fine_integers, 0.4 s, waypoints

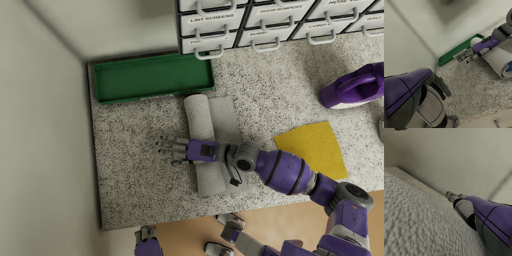R 365 -340 -1, 45 8 -89, 87 16 46, 29, tips 56 104 74, 27 143 97, 4 154 102, -17 145 97. L 352 -76 122, 10 -11 -99, -64 75 -15, 42, tips 15 -18 124, 21 -75 125, 4 -76 125, -12 -76 122. Base. Camera 329 -287 951, 5 -15 -99, -94 -34 1
36474,-33958,-58,17882,21378,5139,2950,5577,10393,7439,2660,14314,9691,420,15372,10178,-1734,14484,9733,35191,-7569,12201,-10643,28910,-2174,4215,1508,-1834,12434,2084,-7547,12521,367,-7552,12494,-1235,-7562,12153,0,0,0

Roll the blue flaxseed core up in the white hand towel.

30179,-37709,13,17789,21361,5301,2943,5538,10389,7430,2634,14301,9721,411,15368,10183,-1728,14497,9719,35168,-7680,12221,-10637,28901,-2169,4248,1504,-1846,12435,2096,-7558,12522,365,-7518,12441,-1203,-7598,12147,-9,1,-2
